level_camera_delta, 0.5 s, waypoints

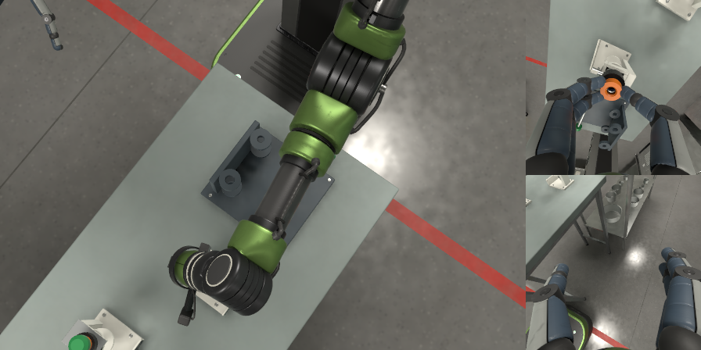R -477 1168 528, -12 61 -78, -99 -2 14, 126, tips 0 -75 146, 12 74 147, -12 74 147. L -101 1117 64, 0 100 0, -95 0 32, 19, tips 0 17 144, 12 -19 146, -12 -19 146. Base. Camera 1309, 0 98 21, 100 0 0

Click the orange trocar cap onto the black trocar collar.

R500501499i500500500m500500500 L500490500498500495485t500474487i500521492m500521492 B500500500
